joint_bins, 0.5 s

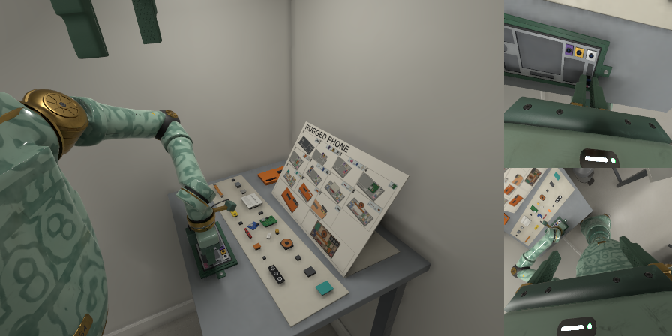R joints 148 -3 -94 63 -89 135 -159, 344 54 598, 0 0 -100, 0 -100 0, 110. L joints 45 66 -79 128 -154 89 65, 292 274 43, 0 -1 -100, 44 -90 1, 9. Torso joints 378. Base. Camera 479 -217 603, -9 86 -50, 100 5 -8

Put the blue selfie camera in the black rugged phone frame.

128 128 128 128 128 128 128 255 123 124 127 120 125 121 129 14 128 128 128 128
